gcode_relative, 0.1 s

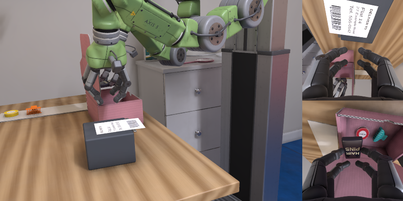R 544 -92 130, 41 -8 -91, 1 100 -8, 39, tips 18 -27 147, 18 28 147, -18 14 143, -18 -15 143. L 637 175 140, -4 -34 -94, 99 -13 0, 26, tips 18 21 146, 18 -21 146, -18 -21 146, -18 21 146. Base. Camera 876 833 310, -47 -84 -27, -86 50 -5

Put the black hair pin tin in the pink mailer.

T1 G91 G1 X2.0 Y6.9 Z-1.3 A0.8 B-0.3 C-3.6 S24.1
T1 M100 (thumb) 0.0 2.0 -0.6
T1 M100 (index) 0.0 -1.5 -0.5
T1 M100 (middle) 0.0 -1.5 0.1
T1 M100 (ring) 0.0 1.5 0.0
T2 G91 G1 X0.0 Y0.0 Z0.0 A0.0 B0.0 C0.0 S25.8
